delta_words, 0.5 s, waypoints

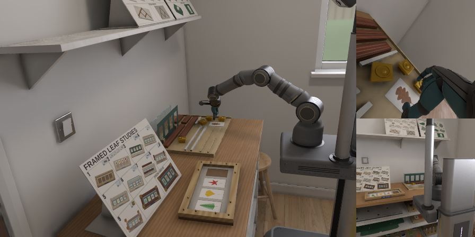R 180 651 1660, 0 100 0, 27 0 96, 38, tips 13 4 96, 13 74 97, 5 37 62. Base. Camera 702, -3 36 93, 100 7 0

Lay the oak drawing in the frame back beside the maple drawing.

R right 1 down 44 near 1 tipaway 0t500500500i500500500m500500499 B500500500
